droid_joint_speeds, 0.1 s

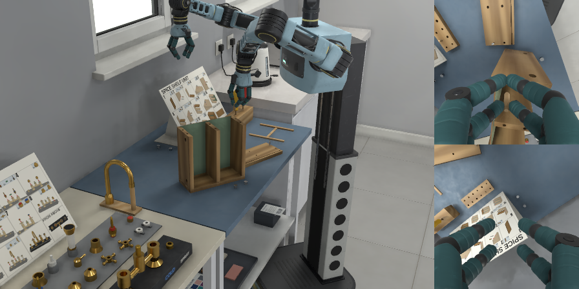R joints 98 62 -77 95 -84 110 -153, 474 -330 1271, 0 0 -100, 99 13 0, 26, tips 19 -21 131, 19 21 131, -19 21 131, -19 -21 131. L joints 122 1 -114 115 -73 56 -151, 311 -67 1129, 9 -7 -99, -27 96 -9, 0, tips 19 6 130, 19 -7 130, -19 -10 131, -19 10 130. Torso joints 872. Base. Camera 1010 1743 1869, -29 -86 -43, -95 32 0

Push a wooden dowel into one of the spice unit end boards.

[0.00, -0.01, 0.00, -0.01, 0.00, 0.00, 0.00, 0.77, 0.000, 0.000, 0.000, 0.000, 0.000, 0.000, 0.000, 0.000, 0.000, 0.000, 0.000, 0.000, 0.01, -0.15, -0.05, 0.00, -0.13, 0.01, 0.04, 1.00, 0.000, 0.000, 0.000, 0.000, 0.000, 0.000, 0.000, 0.000, 0.000, 0.000, 0.000, 0.000, 0.000, 0.000, 0.000, 0.00]
